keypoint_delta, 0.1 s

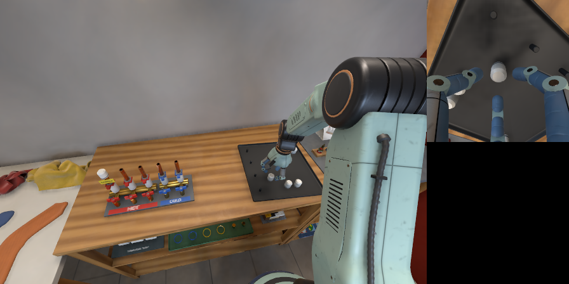R 276 637 440, 0 100 -1, -19 1 98, 48, tips 0 -32 147, 28 16 147, -28 16 147. Base. Head -11 45. Camera 1561, 0 71 71, 100 0 0

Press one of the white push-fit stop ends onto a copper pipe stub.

R500521501498500509502499490t500505500i494497500m505497500 B500500500
